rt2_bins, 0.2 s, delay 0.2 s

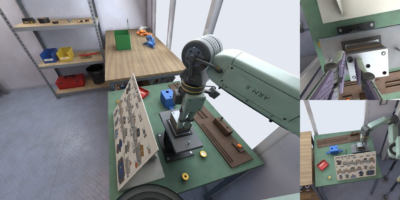R 520 -117 231, 0 0 -100, 100 8 0, 16. Base. Head 0 42. Camera 240 0 586, 74 0 -67, 0 -100 0

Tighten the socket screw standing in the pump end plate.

0 129 130 128 128 128 217 220 128 128 128 128 128
